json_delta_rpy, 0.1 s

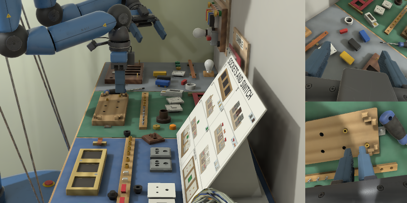R 387 -79 54, 0 0 -100, 1 100 0, 14. L 484 239 152, 44 -69 -57, -85 -53 0, 94. Base. Camera 483 -1483 510, 0 94 -34, 100 0 1

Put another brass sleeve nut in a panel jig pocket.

{"right": {"position": {"x": 18.5, "y": 6.4, "z": 0.2}}}
